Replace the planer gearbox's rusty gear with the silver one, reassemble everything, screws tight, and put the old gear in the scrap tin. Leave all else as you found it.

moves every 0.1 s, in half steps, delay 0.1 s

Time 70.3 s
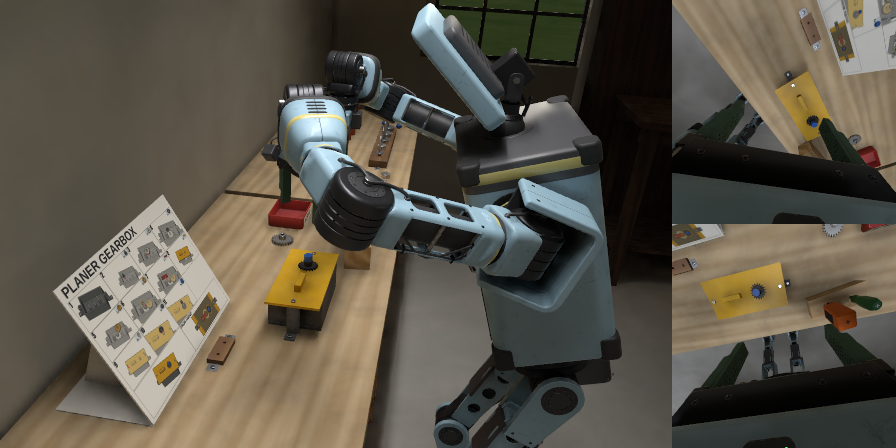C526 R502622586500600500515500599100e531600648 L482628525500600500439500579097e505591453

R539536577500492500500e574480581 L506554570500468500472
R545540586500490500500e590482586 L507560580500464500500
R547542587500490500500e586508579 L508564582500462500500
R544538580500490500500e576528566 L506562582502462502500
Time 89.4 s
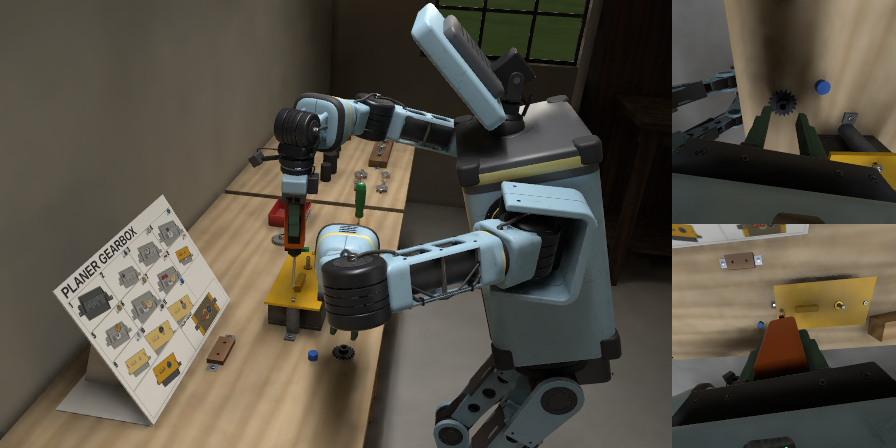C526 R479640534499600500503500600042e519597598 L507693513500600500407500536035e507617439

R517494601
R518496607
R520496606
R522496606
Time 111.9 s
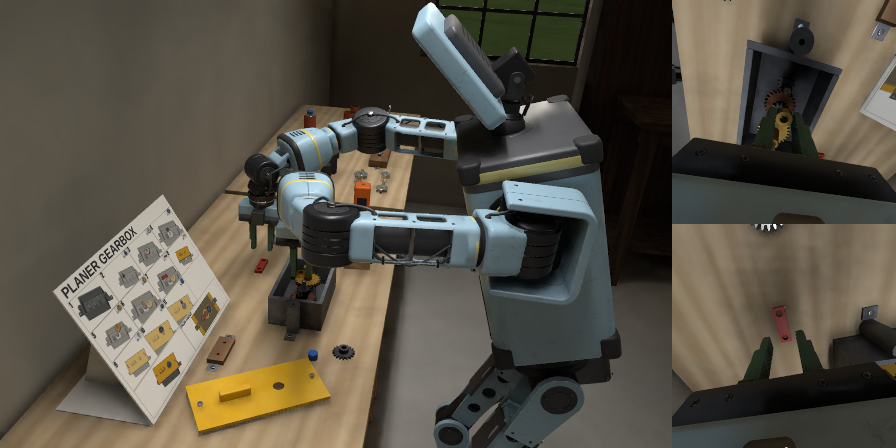C526 R455688600500600500599500484044e523613634 L480681549500600500400500510022e497613473

R568458432 L465508402500482500500
R573462425 L465508400500484500500
R574466423 L463510401498484500500e520500424
R573468425 L463512403498482500500e521498432
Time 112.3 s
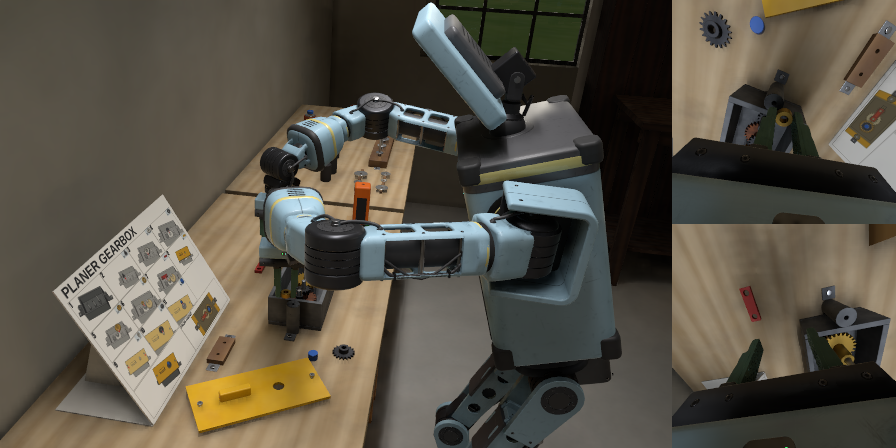C526 R468680587500600500599500484062e524606636 L474683531500600501400500498022e499615459

R567472430e500466486 L466520406500480500500e522506437
R559476439 L469538414500480500500e521518446
R542482459 L476562439500482500500e515528467
R523490478 L486580466500484500500e507536491
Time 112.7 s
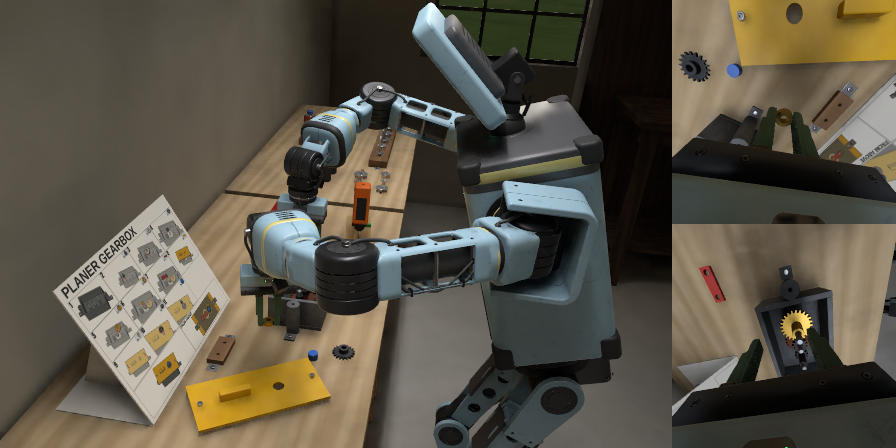C526 R482674572499600500599501484062e525599634 L466688510500600500401500484022e504616445

R509498492 L494572487
L496550499
R502500500500502500500 L500534500
L502520500
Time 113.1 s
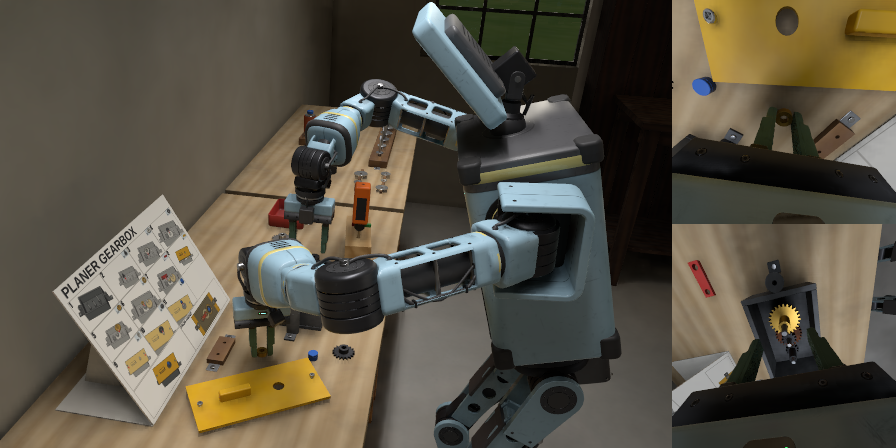C526 R486673569500600500599500484062e525598633 L464703505500600500403500477022e505623444

L500508500
hold
R498502500
hold
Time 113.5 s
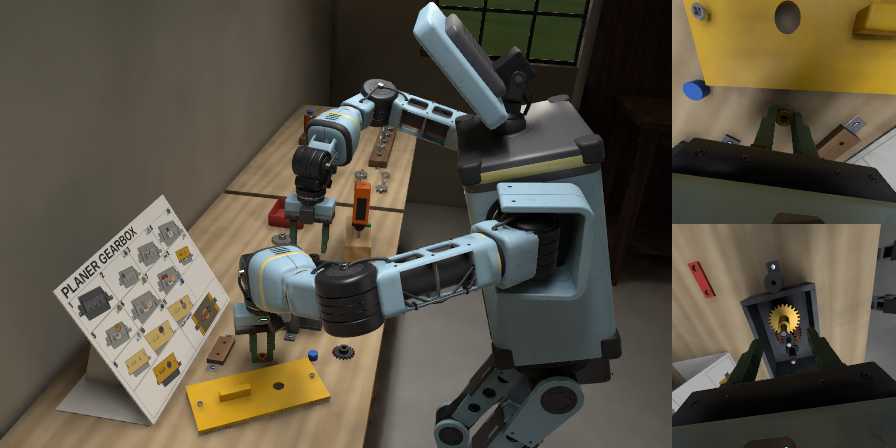C526 R486672569500600500599500483062e525597633 L465705505500600500403500477022e505624445

L500500500
hold
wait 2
R500516500500500500473 L500500500500500500514
R500534498
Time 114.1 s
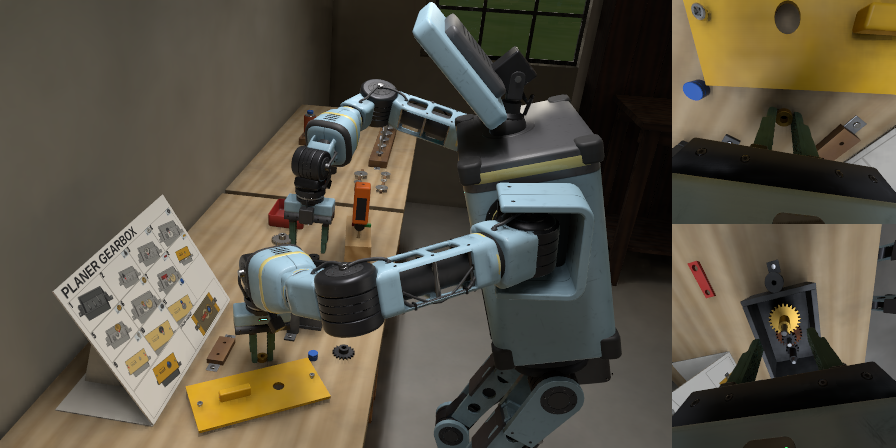C526 R486674569500600500599500483058e524598633 L465705505500600500403500477030e505624445

R500554500 L500492500
R498564500 L500482500
R500554500 L500464500
R500534500 L500452500
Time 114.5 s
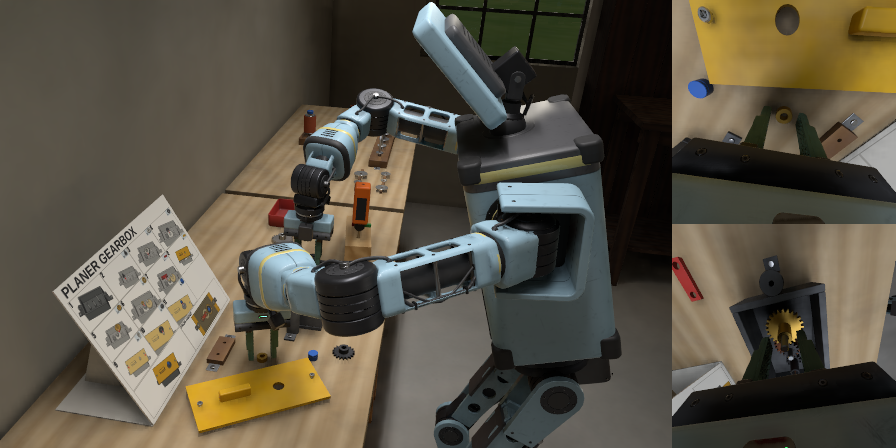C526 R486685569500600500599500483035e523603632 L465703505500600500403500477036e505624444

R500516500 L500456500
L502472500
L500486500
hold
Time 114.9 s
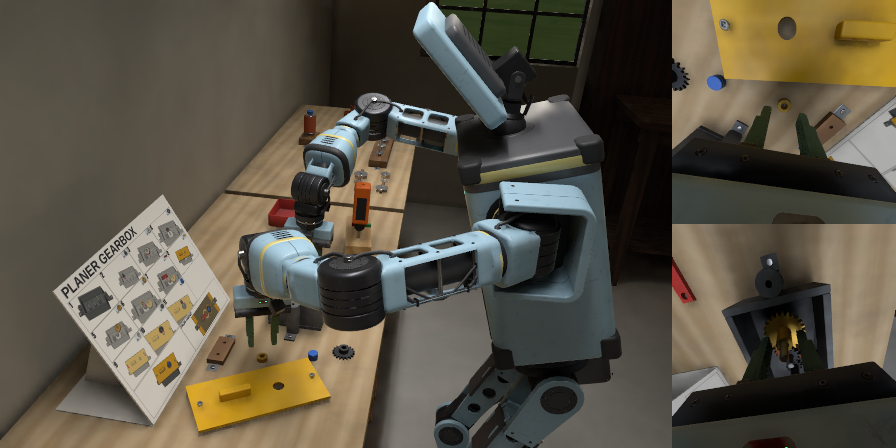C526 R486688569500600500599500483035e522606631 L465694505500600500403500477036e506620443

hold
R500498500500498500465
hold
R500500500
hold
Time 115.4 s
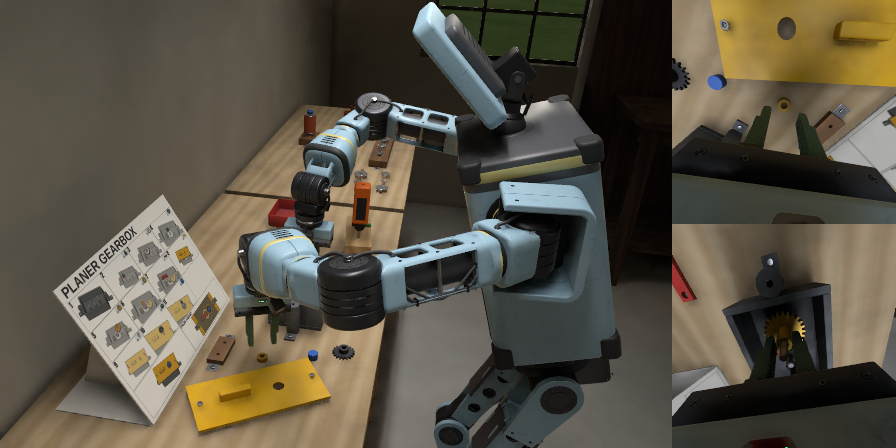C526 R486687569500600500599500484020e523606632 L465694505500600500403500477036e505620443

hold
hold
R498486500
R500468500
R500448500
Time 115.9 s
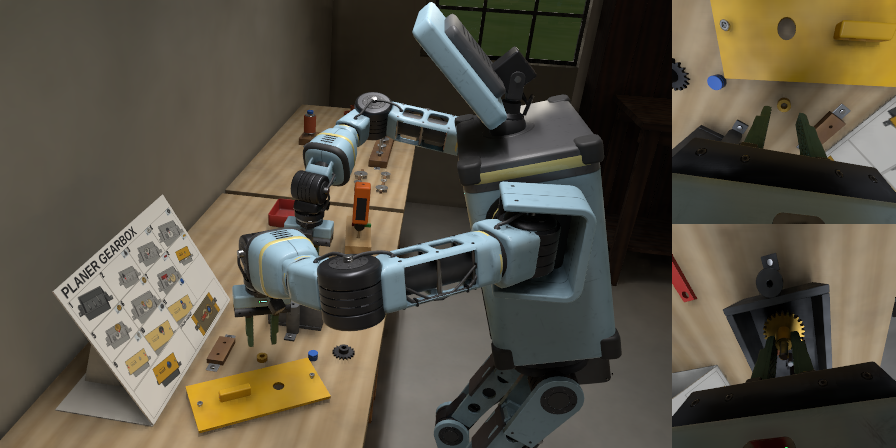C526 R486686569500600500599500484020e523606632 L464694505500600500403500477036e505620443

R500436500 L500496502500500500526
R500432500e509460503 L503486508500502500500
R500434502e511462506 L507476519500506500500
R497442509500502500500e512470510 L518470546500512500500
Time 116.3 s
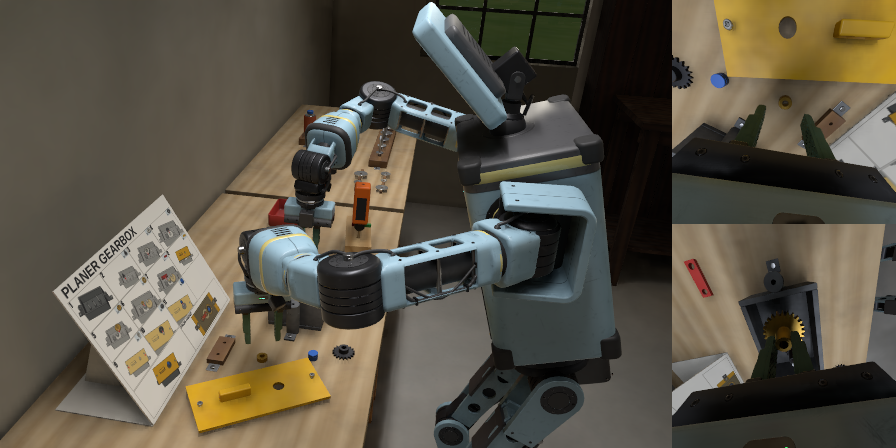C526 R486673569500600500599500484020e524599633 L465692506500600500402500478057e505619443

R493458521500504500500e513478516 L527468575500518500500
R488486551500506498500e515494530 L533470590498520500500
R482510576500508498500 L534470596500520500500
R479524591500510500500 L534468596500520500500e479482570
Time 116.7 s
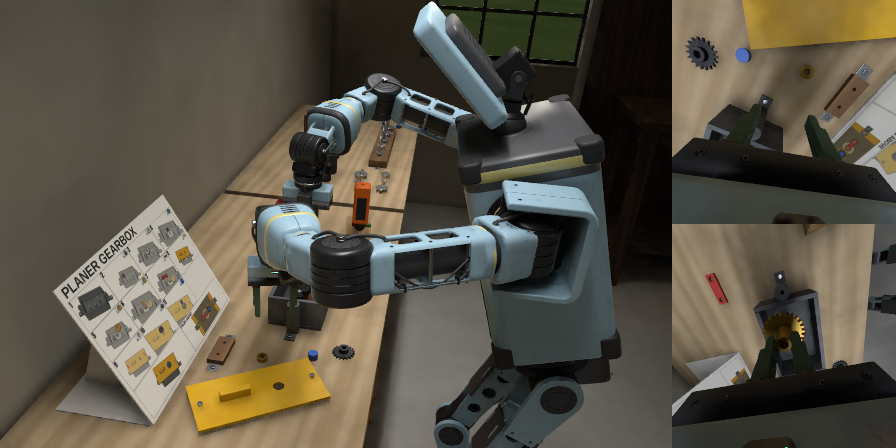C526 R484666577500600500598500480020e527595637 L471685523500600500400500491062e502616451

R477528595500510500500 L536468593500520500500e482480574
R476528597500510500500 L536468595500520500500
R476530597500510502500 L534468594500520500500
R479542591500510500500 L532474584500518500500
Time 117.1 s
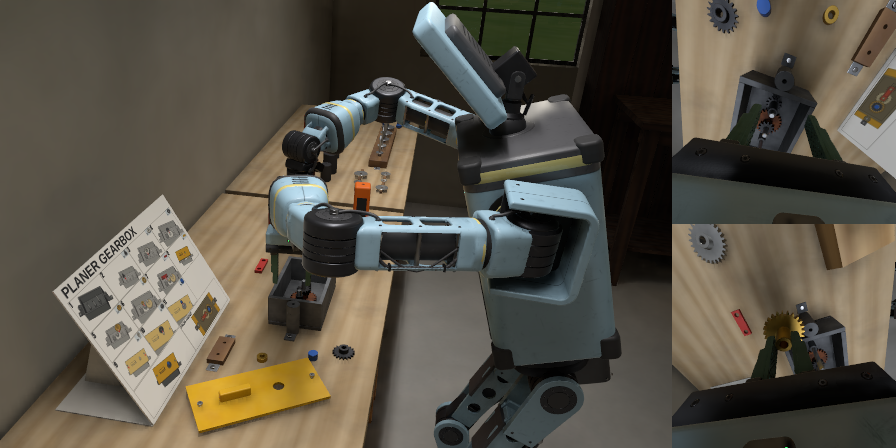C526 R478673598500600500596499473020e532599648 L478678544500600500400500506062e498612467

R479554583500510500500 L526476573500514500500
R485572555500510500500e504534513 L518484548500510500500
R493582530500508500500e496536501 L511490527502506500500
R498570511 L504496510
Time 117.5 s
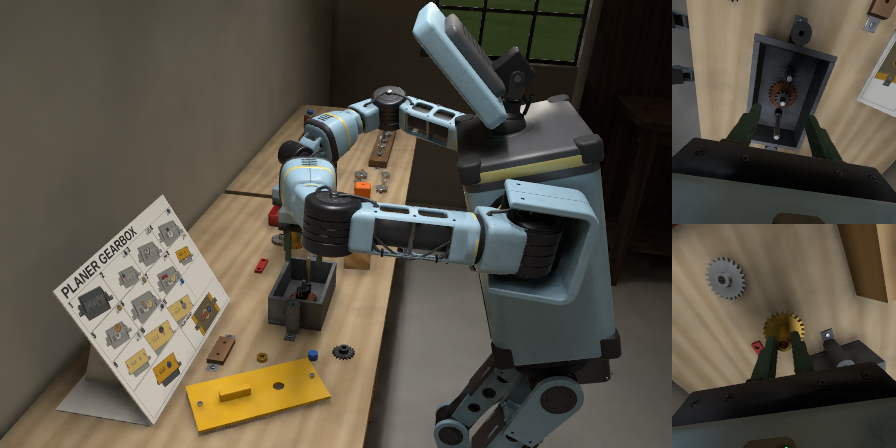C526 R475687613501600499594499466020e535606654 L483674557500600500401500516062e497611481

R498548500502502502500
R500532498
R500518500500500500500
R500506500
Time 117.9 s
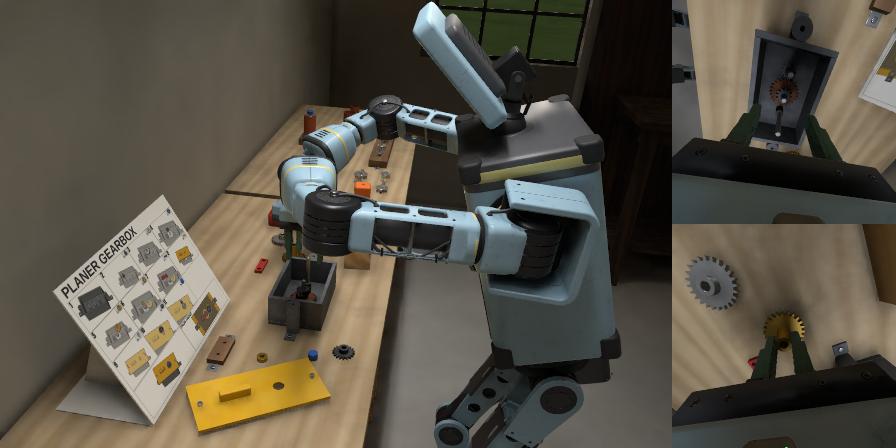C526 R474697613500600500594500465020e534612653 L483674558500600500401500516062e497611482

hold
hold
R500498500
hold
hold
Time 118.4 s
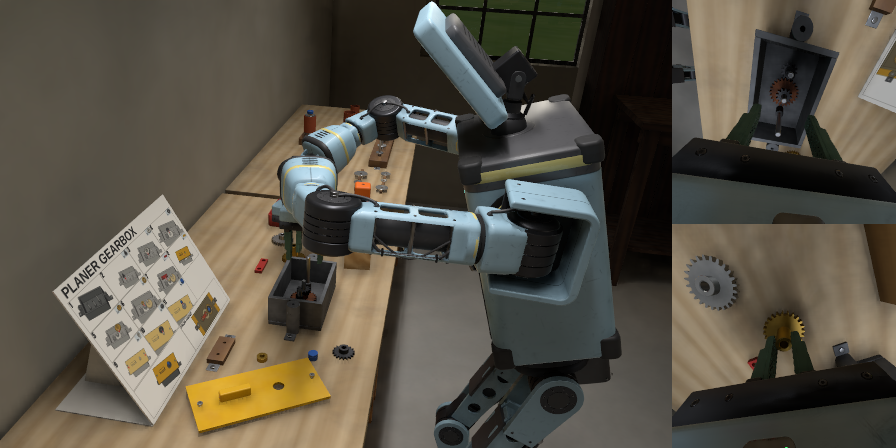C526 R474697613500600500594500465020e534613653 L483674558500600500401500516062e497611482

hold
R500498500500500500515 L500512500500500500485
R500500500 L500528500
R500494500 L500556500498502500500
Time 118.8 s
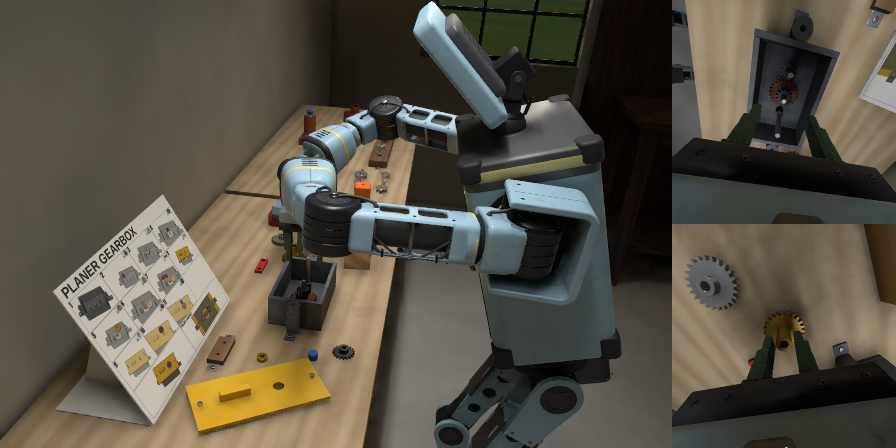C526 R474697613500600500594500465034e534613653 L483676558500600500401500516054e497611482

R502486500 L498574498
R502468500 L498576498
R502456500 L500564500
R500460500 L502546502e503518506
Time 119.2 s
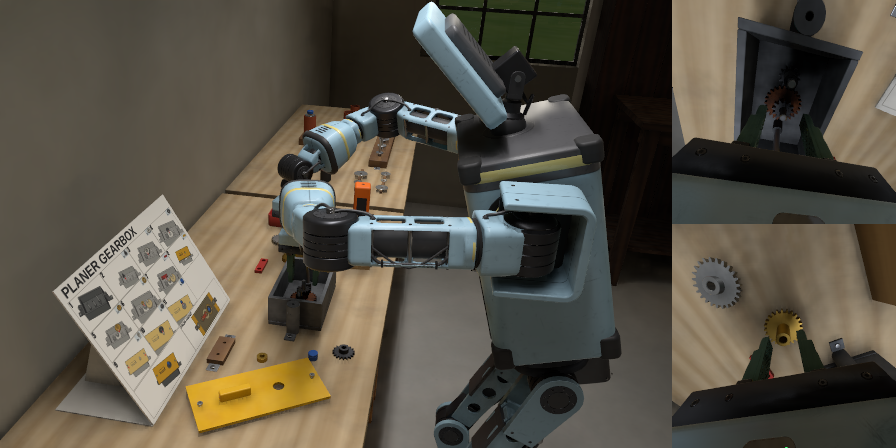C526 R475692613500600500594500465035e534611654 L483690558500600499401500517047e497619483

R500474500 L500528500
L498512500
R500498500
hold
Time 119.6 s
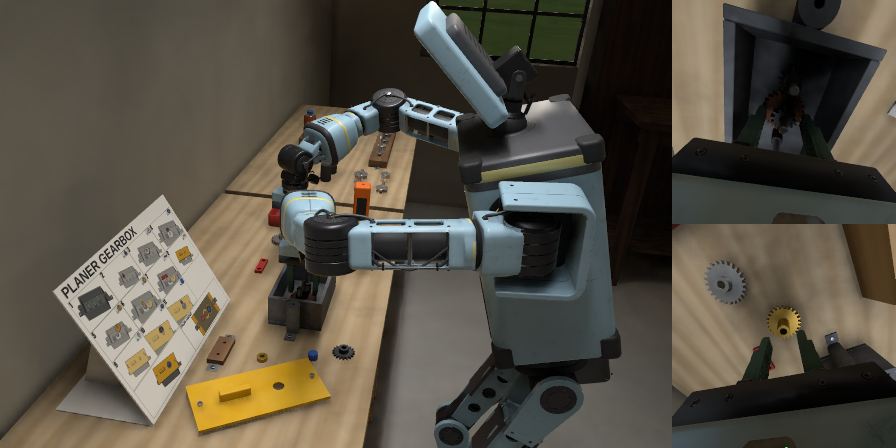C526 R474687613500600500594500465035e535608654 L483696558500600499401500517047e498622484

L500498500500500500460
L502498500500500500460
L500500500500500500460
hold
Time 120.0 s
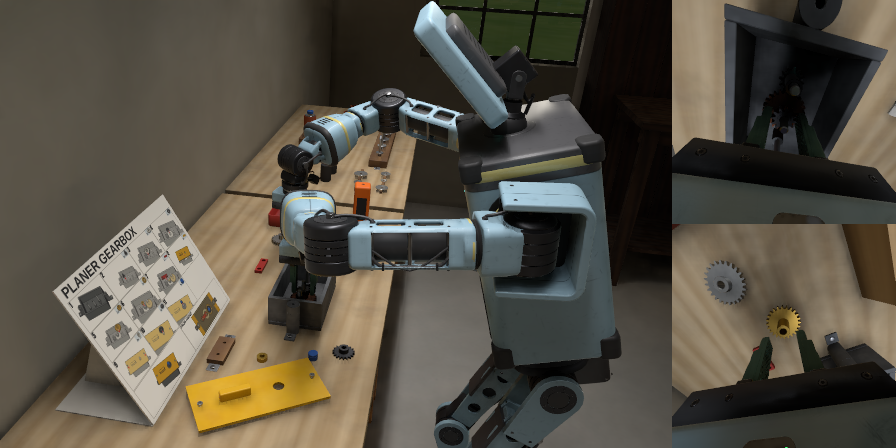C526 R475687613500600500594500465035e535608654 L483696558500600499401500517033e498622484

L500500500
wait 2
L500484500
L500466500
L500448500
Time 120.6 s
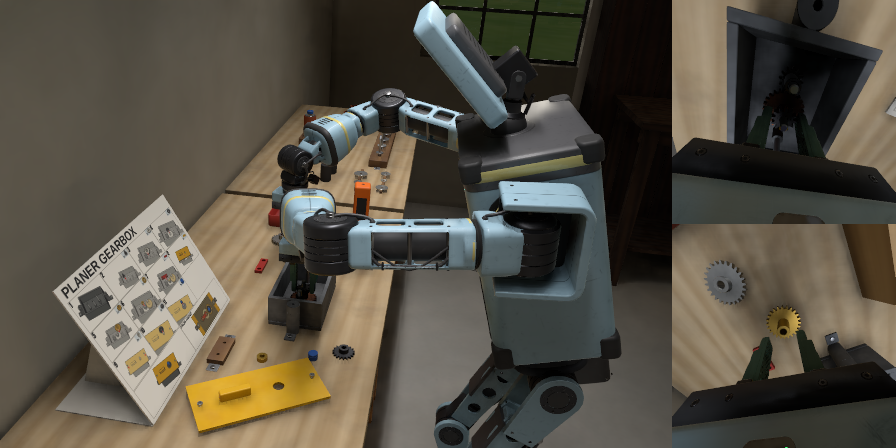C526 R474687613500600500594500465035e535608654 L483692558500600499401500517033e498621484

R500500498500500500527 L498438498
R502496486500498500500 L489434484
R505492469 L478440465e498462466
R510484441500494500500 L461458438
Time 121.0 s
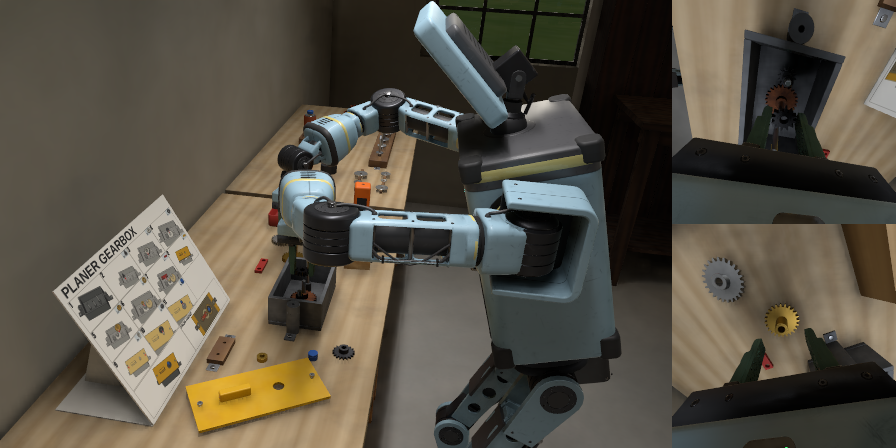C526 R475687611500600500594500465062e535608654 L482680555500600500401500517033e497616482

R513478419500492500500 L448476418
R514474404500490500500 L440486411
R516474402500490500500e471478450 L440488411
R516474402500490500500 L440488411e510492439
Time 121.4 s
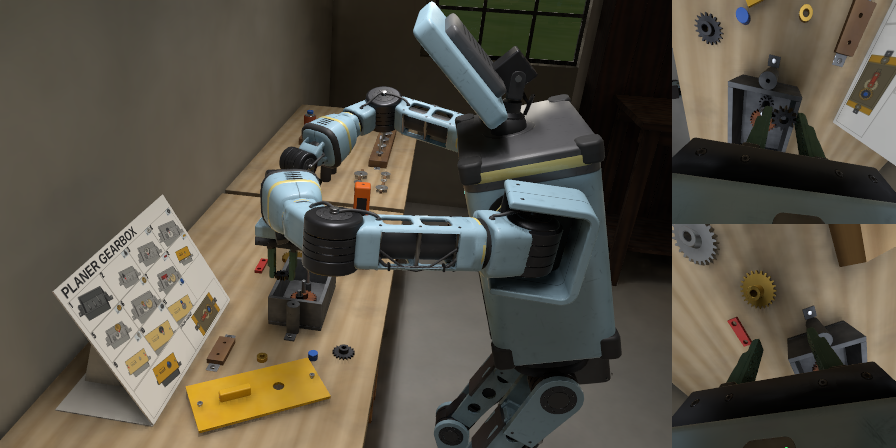C526 R478682593500600500596500471062e530605648 L470675538500600500401500517033e498612468

R516474402500490500500 L440488411e513490445
R516474402500490500500 L441488413e514494451
R516476404500490500500 L446490418e511498460
R514478413500492500500 L459494436e508500472
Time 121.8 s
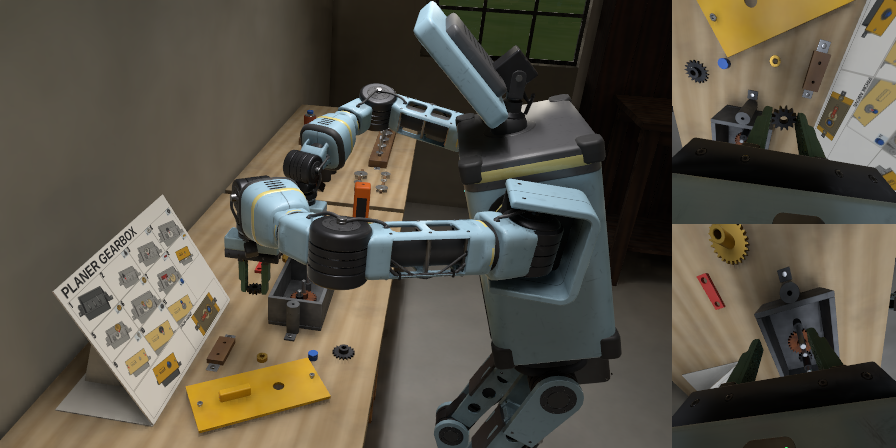C526 R481676572500600500598500479062e525601635 L458673518500600500401500517033e501611456

R512480427500494500500 L473494460500500500500e505498483
R508486452498494500500 L487494482
R504494475
R500496490
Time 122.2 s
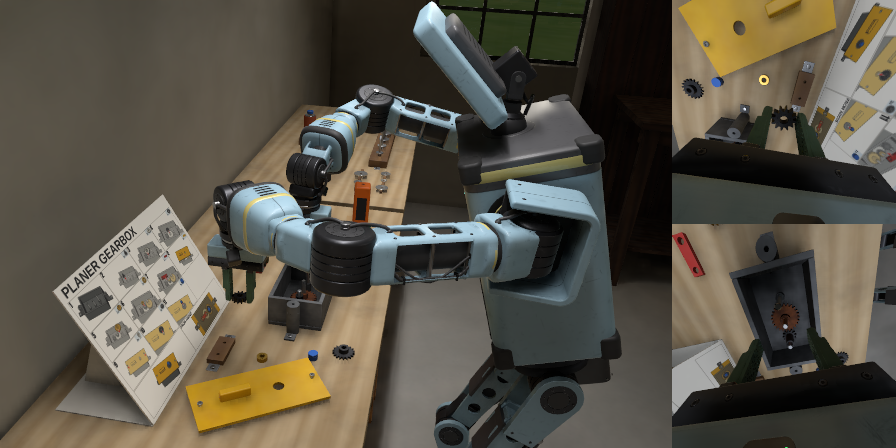C526 R484673558500600500599500484062e521599623 L453672511500600500401500517033e502611452

hold
R500500500
hold
hold
R500516500500500500473
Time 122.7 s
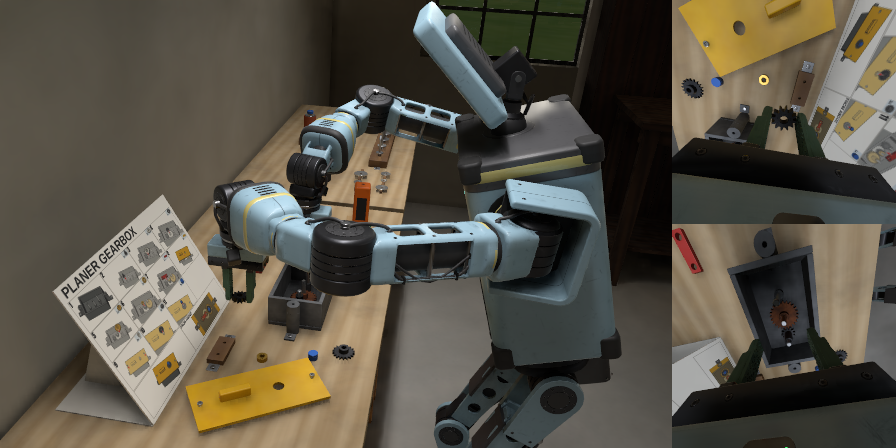C526 R484672558500600500599500483062e521599623 L453672511500600500401500517033e502611452

R500534500
R500562502
R500582502502500500500
R500586500
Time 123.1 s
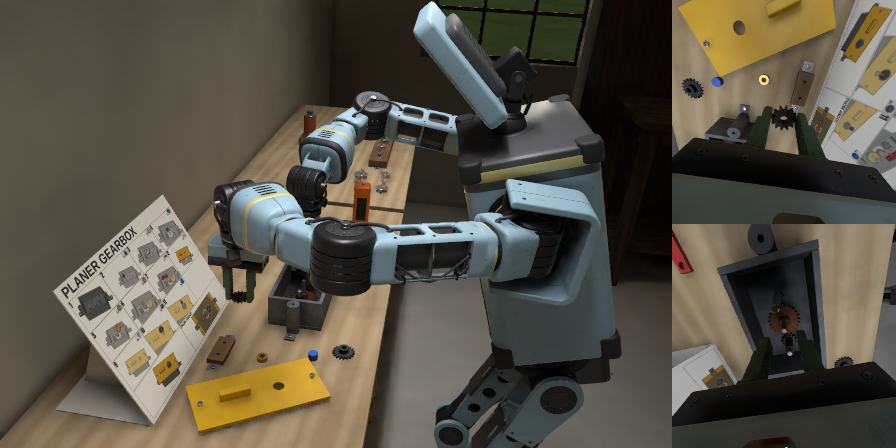C526 R484682558500600500599500483035e520603623 L453672511500600500401500517033e502611452

R500574500 L500500500
R500552500
R500532500
R500514500
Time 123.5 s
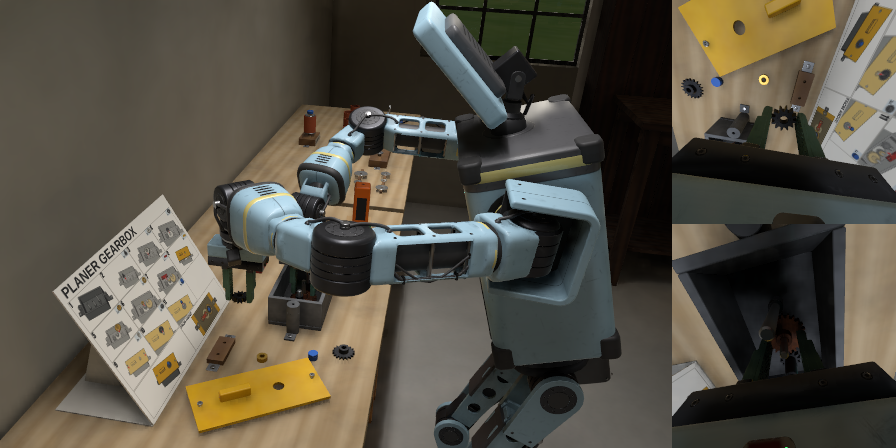C526 R484697558500600500599500483035e519613620 L453672511500600500401500517033e502611452

R500504500
hold
R500500500500500500465
hold
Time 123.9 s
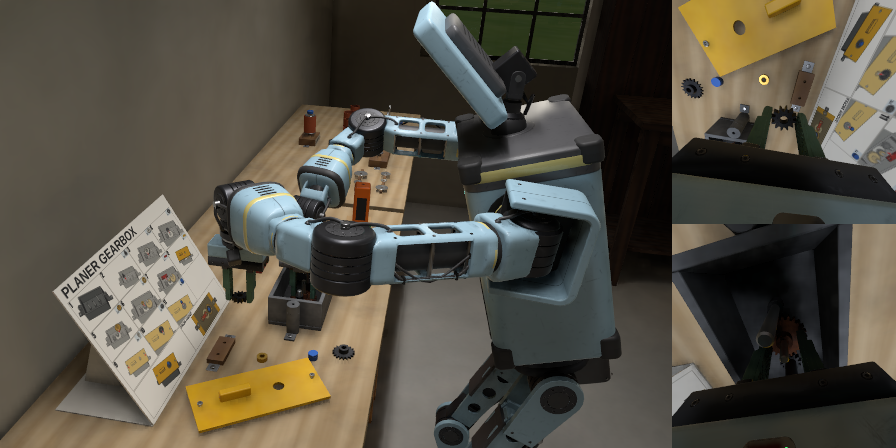C526 R484698558500600500599500483033e519613620 L453672511500600500401500517033e502611452

hold
R500500500
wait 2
R500486500
R500468500
R500448500
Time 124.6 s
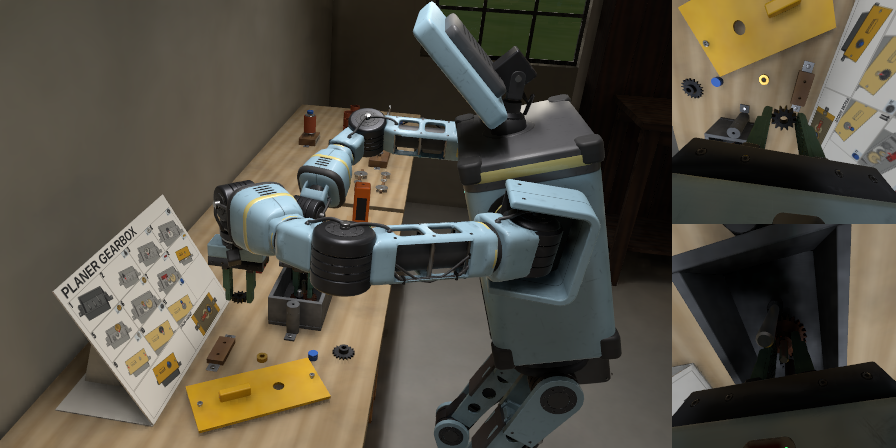C526 R484696558500600500599500483021e519612621 L453672511500600500401500517033e502611452

R500438500
R500432500
R500432502e507458507
R496424511e510454512
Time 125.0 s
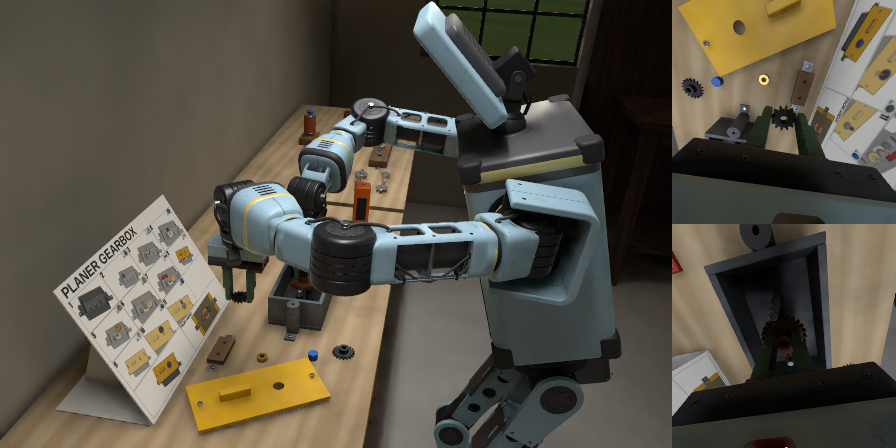C526 R484684558500600500599500483021e520606622 L453672511500600500401500517033e502611452

R488420524e514456522
R476438551
R462462577
R456490590
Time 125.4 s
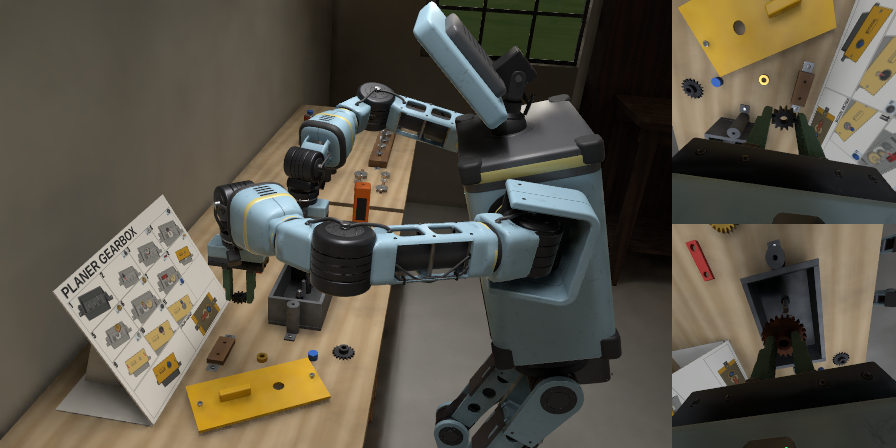C526 R480668566500600500599500484021e523597629 L453672511500600500401500517033e502611452

R457510592
R457522592
R455526593
R457526592
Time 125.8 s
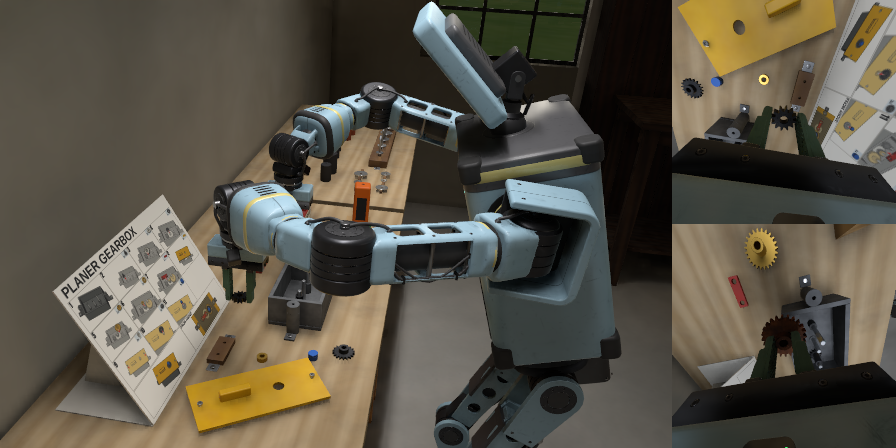C526 R471670584500600500599500483021e525600636 L453672511500600500401500517033e502611452

R456526590
R456526590
R456530590
R460538586
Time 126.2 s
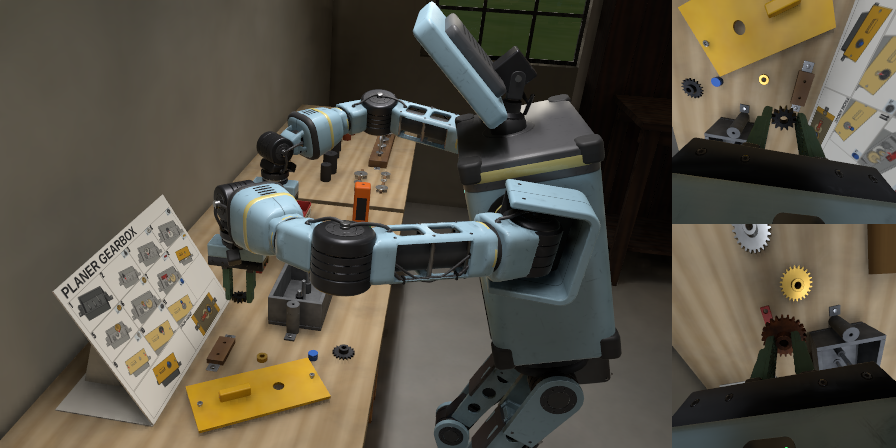C526 R460677606501600500599499483021e527608642 L453672511500600500401500517033e502611452

R464552575
R474572553
R485584529
R493572509
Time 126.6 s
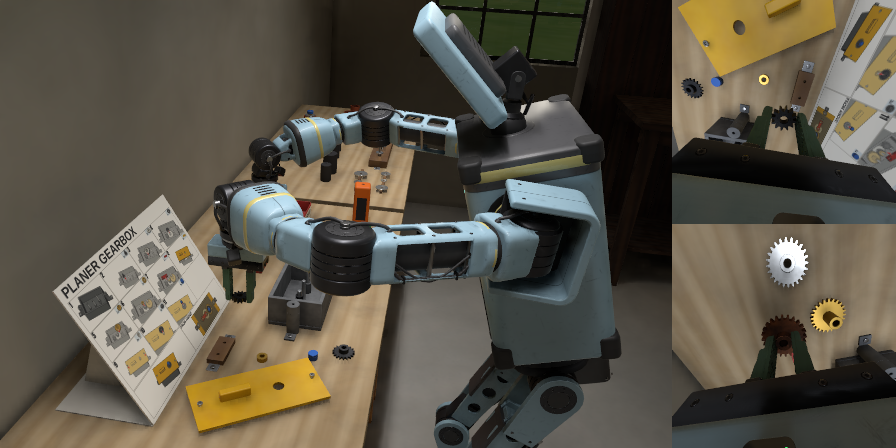C526 R454688620501600500599499483021e526616641 L453672511500600499401500517033e502611452

R498550500e496522487
R500530498
R502518498
R502508498
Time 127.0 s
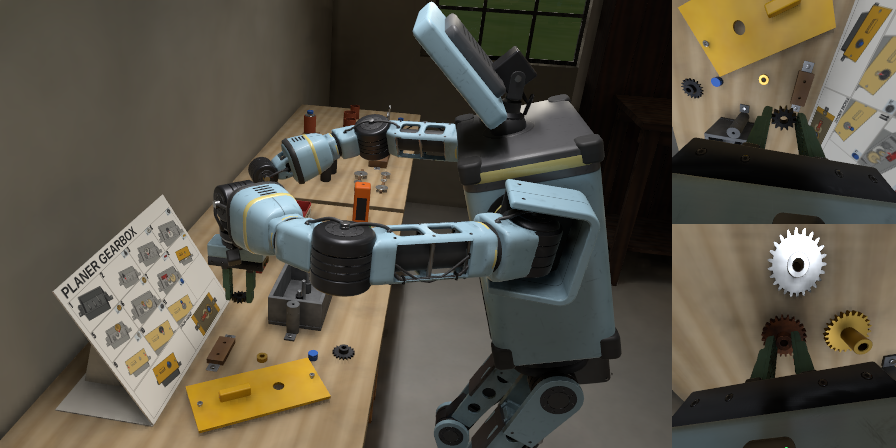C526 R453700621500600500599500483021e525622637 L453672511500600500401500517033e502611452

hold
hold
R500502500500500500514
hold
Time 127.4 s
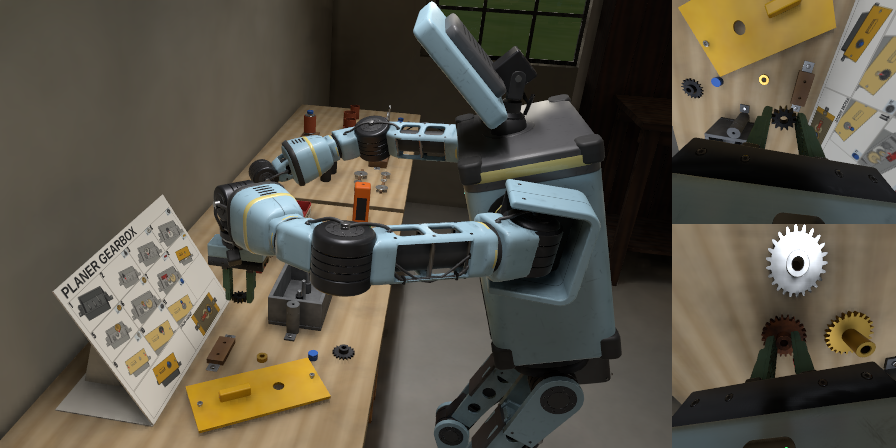C526 R453701621500600500599500483022e525623637 L453672511500600500401500517033e502611452

hold
hold
R500492500
R500480500
R503468504500500500512
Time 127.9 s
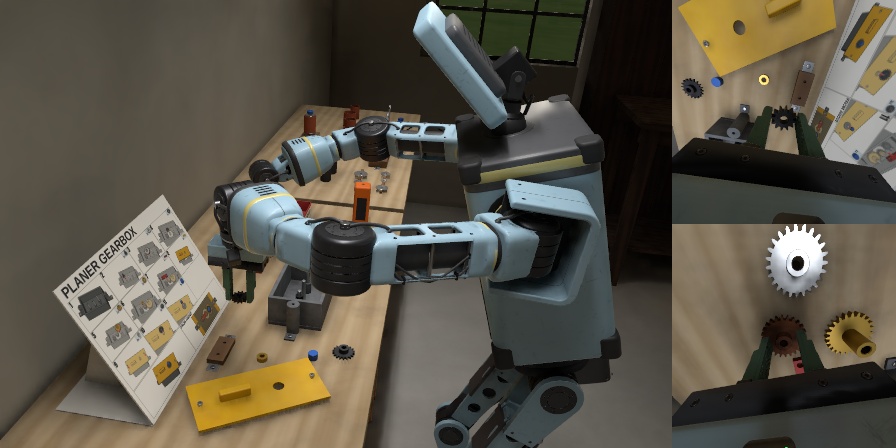C526 R453701621500600500599500483035e525622637 L453672511500600500401500517033e502611452

R508462513
R518466534
R530480558
R536492571
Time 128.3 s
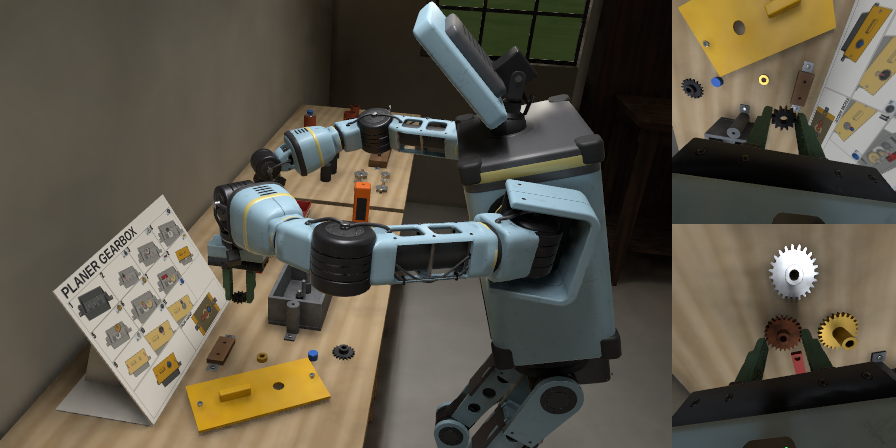C526 R455694624500600501599500484047e527618643 L453672511500600500401500517033e502611452

R536496567
R527496550
R517498530
R508498513
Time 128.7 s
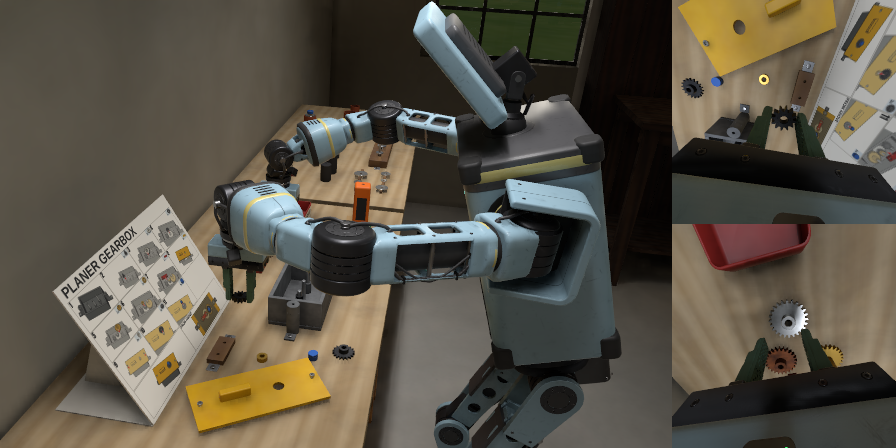C526 R462692638500600500599500484047e534616654 L453672511500600500401500517033e502611452

hold
hold
R500500500
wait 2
R502508502500500500488
R506520501498500500500
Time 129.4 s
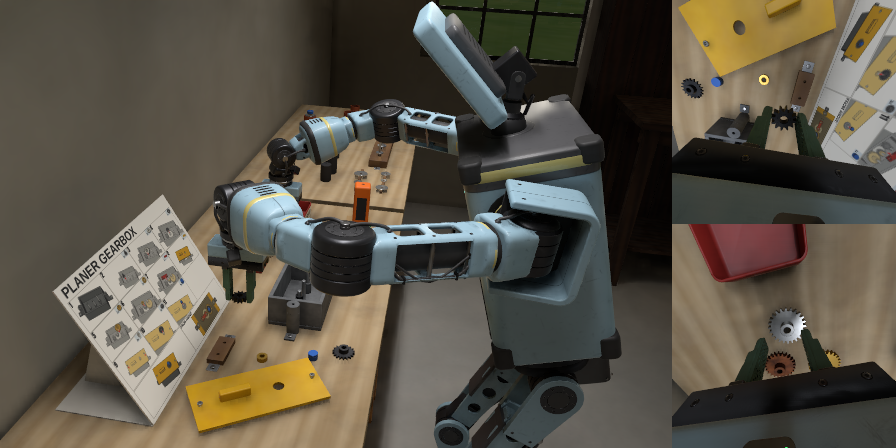C526 R463692640500600500599500484047e535615656 L453672511500600500401500517033e502611452

R508534501
R506540499
R502532500
R500520500
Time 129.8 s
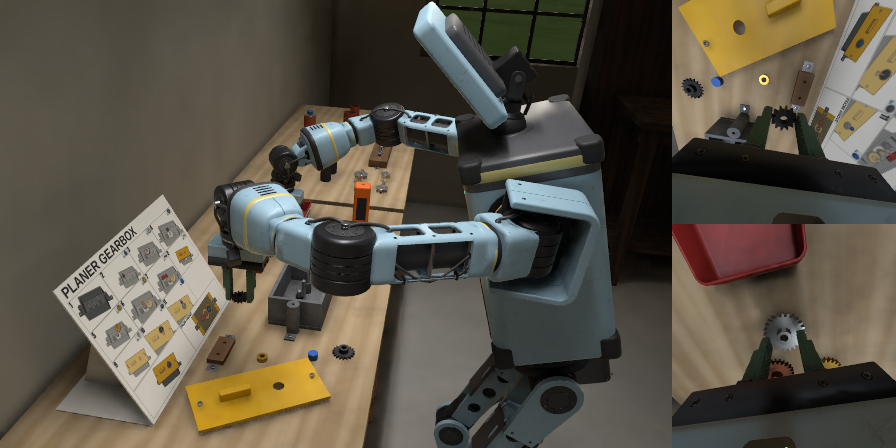C526 R465699640500600500599500484035e536619656 L453672511500600500401500517033e502611452

R500510500
hold
hold
R500500500500500500465
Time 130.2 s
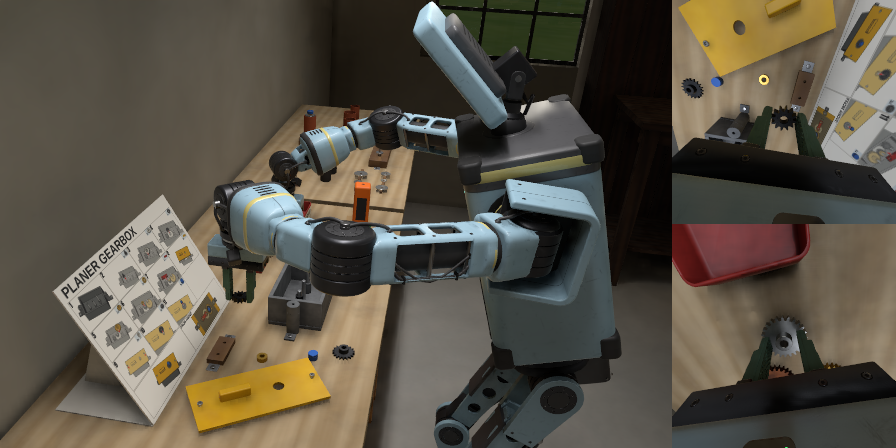C526 R465701640500600500599500484035e536620655 L453672511500600500401500517033e502611452

hold
hold
hold
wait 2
R500484500
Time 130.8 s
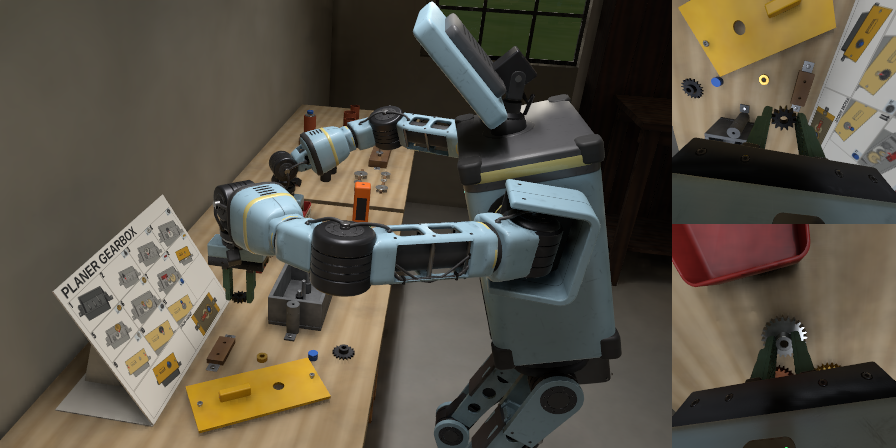C526 R465701640500600500599500484021e536620655 L453672511500600500401500517033e502611452

R500464500
R499436496e505460507
R504420487
R510416464
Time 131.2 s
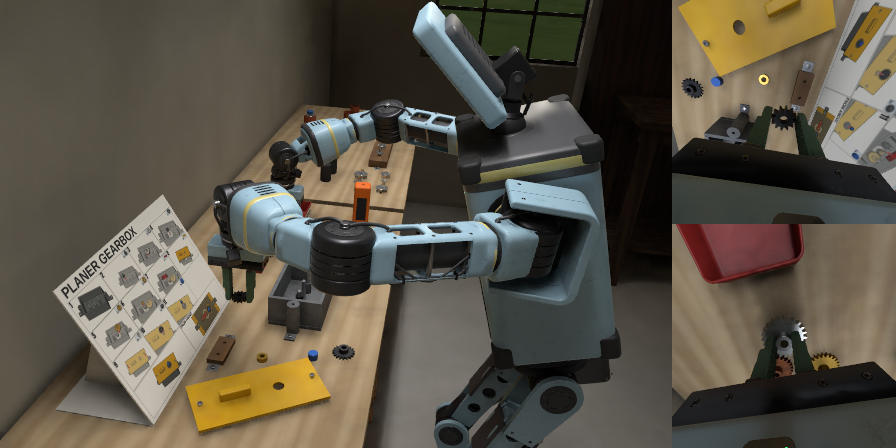C526 R465692639500600500599500484021e536616657 L452672511500600500401500517033e502611452

R515428435
R520444412
R522460399
R525472396
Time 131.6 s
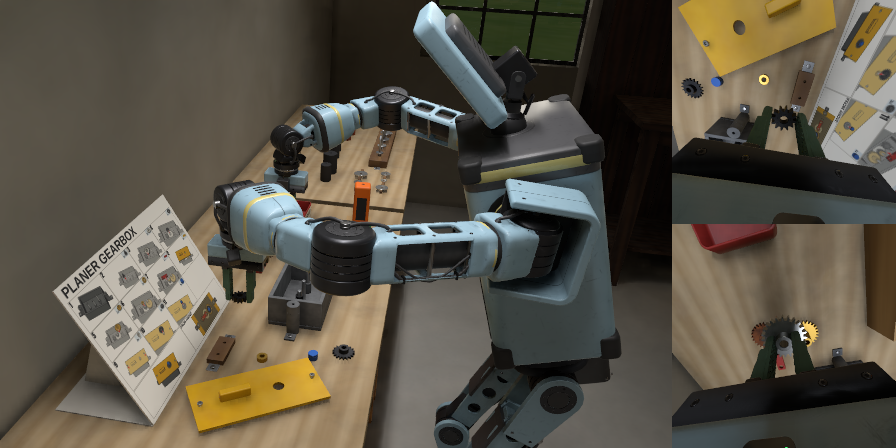C526 R468678624500600500599500484021e537607657 L453672511500600500401500517033e502611452

R525474396e481476471
R525474394e478474463
R523474395e475478458
R523474395e474480454
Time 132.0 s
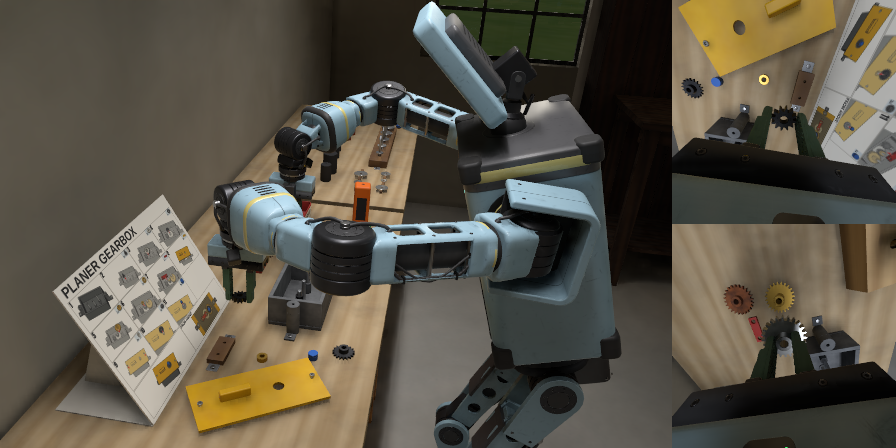C526 R474672601500600500599500483021e533602650 L453672511500600499401500517033e502611452

R525474396e473480448
R525472394
R525478394
R523496397
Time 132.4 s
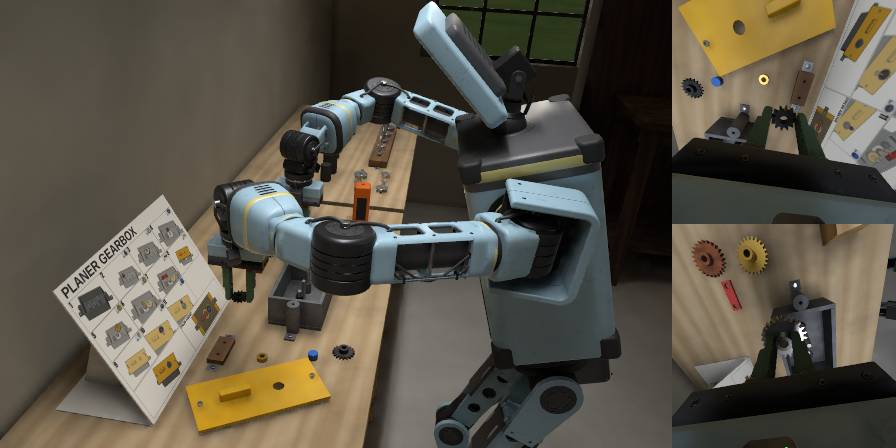C526 R480667576500600500599500483021e526597636 L453672511500600499401500517033e502611452

R522514401
R518544424
R510562452
R504554477
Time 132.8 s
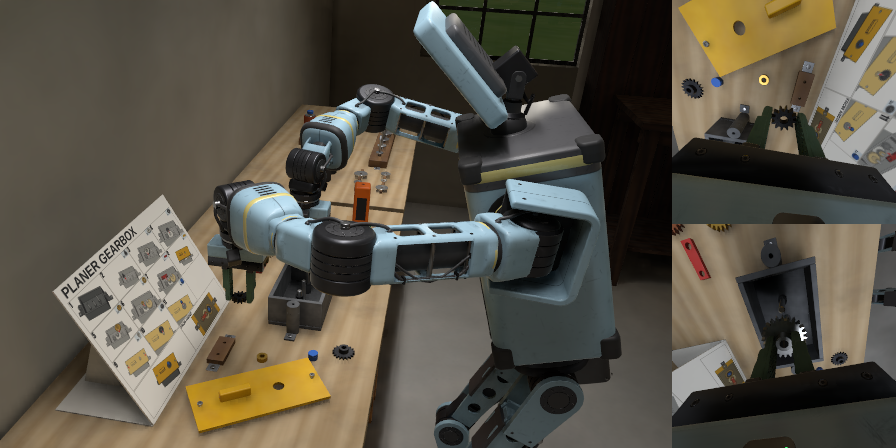C526 R483673560500600500599500484021e522599626 L453672511500600500401500517033e502611452

R501532494
R500512500
hold
hold
